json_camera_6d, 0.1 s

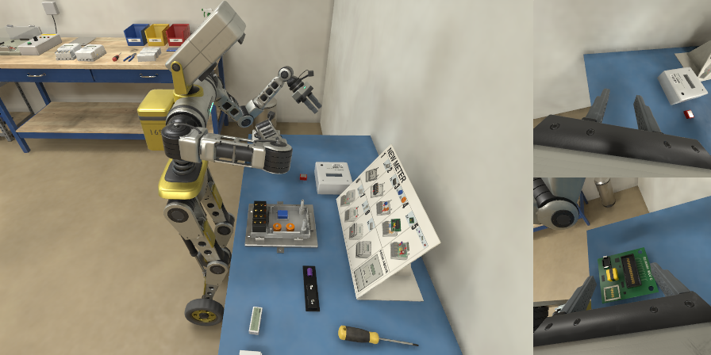R 3 -155 1389, 4 12 99, 100 3 -5, 96. L 231 -318 1446, 69 71 15, -44 57 -69, 44. Base. Camera 1737, 0 -77 -64
{"right": {"position": [0.003, -0.155, 1.389], "rotation": [0.035, -0.993, 0.116, 0.998, 0.030, -0.048], "gripper": 0.096}, "left": {"position": [0.231, -0.318, 1.446], "rotation": [0.573, -0.409, -0.711, -0.443, 0.575, -0.688], "gripper": 0.044}, "base": [0.000, 0.000, 0.000]}

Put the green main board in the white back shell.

{"right": {"position": [0.002, -0.154, 1.394], "rotation": [0.035, -0.993, 0.114, 0.999, 0.030, -0.042], "gripper": 0.096}, "left": {"position": [0.230, -0.318, 1.446], "rotation": [0.573, -0.409, -0.711, -0.444, 0.575, -0.688], "gripper": 0.044}, "base": [0.000, 0.000, 0.000]}
